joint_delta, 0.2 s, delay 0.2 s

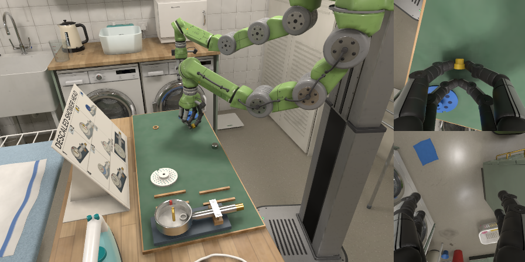R joints 36 68 -15 52 131 133 5, 580 -562 86, 0 0 -100, 0 100 0, 126, tips 18 -74 147, 18 74 147, -18 74 147, -18 -74 147. L joints -31 24 29 58 128 139 15, 539 -85 28, 3 -4 -100, 80 60 0, 14, tips 18 15 146, 18 -15 146, -18 -7 146, -18 4 146. Torso joints 744. Base. Camera 524 994 653, -1 -85 -53, -100 3 -2

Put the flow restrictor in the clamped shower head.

L500500505499495506496486t500491496i500512495m500512494r500487494 B500500500
